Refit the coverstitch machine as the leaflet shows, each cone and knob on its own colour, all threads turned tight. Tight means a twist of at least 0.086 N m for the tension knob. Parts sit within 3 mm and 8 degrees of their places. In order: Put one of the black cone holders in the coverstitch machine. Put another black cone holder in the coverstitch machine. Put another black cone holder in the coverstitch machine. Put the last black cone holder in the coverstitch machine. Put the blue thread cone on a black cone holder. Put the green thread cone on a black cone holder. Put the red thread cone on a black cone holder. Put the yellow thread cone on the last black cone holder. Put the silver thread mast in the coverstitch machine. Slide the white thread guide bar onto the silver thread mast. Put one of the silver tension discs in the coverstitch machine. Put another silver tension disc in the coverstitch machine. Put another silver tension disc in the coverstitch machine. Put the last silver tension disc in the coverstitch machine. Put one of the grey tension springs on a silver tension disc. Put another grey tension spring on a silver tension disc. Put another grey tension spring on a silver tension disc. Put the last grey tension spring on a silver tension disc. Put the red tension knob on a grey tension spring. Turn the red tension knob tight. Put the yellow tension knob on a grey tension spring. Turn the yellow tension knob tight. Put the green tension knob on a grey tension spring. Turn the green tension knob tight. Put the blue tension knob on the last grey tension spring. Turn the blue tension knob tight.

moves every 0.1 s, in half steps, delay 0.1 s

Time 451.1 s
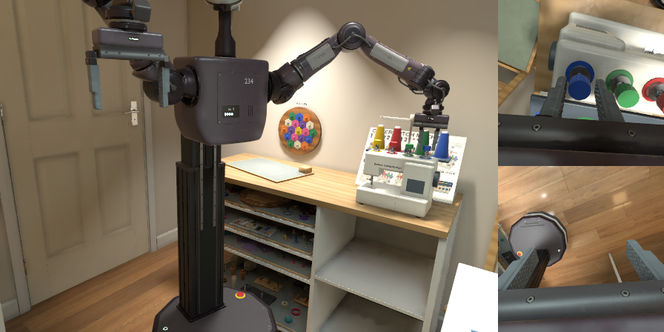C515 R443513409500600500421500439110e403446473 L664559562499600500405500530034e584462573

L498498500500396498500
L498498500500398500500
L498498500500398500500
L498498502500396500500
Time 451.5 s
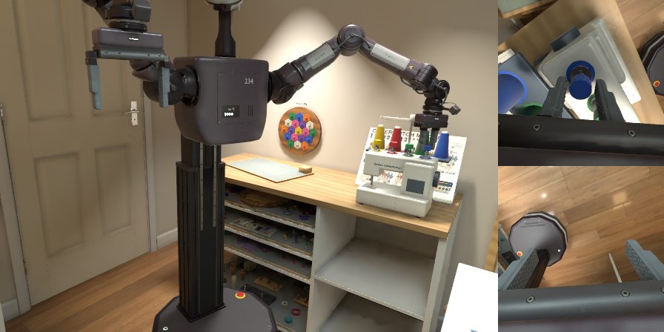C515 R443513409500600500421500439110e403446473 L664559562500600500417500444034e586464577

L498498502500396500500
L498498502500396500500
L496500501500396500500
L498498500500398500500
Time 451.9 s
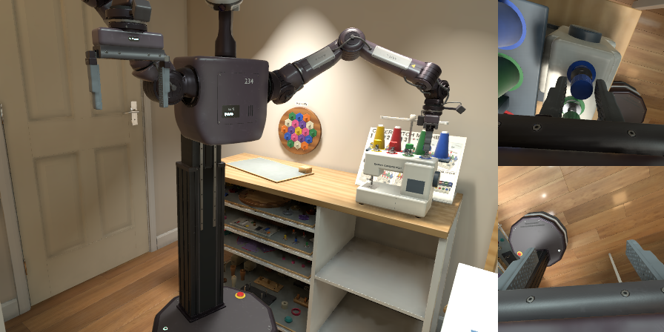C515 R443513409500600500421500439110e403446473 L664559562500600500473500404034e588467581

L498498500500398500500
L498498502500396500500
L496498501500396500500
L496498501500396500500
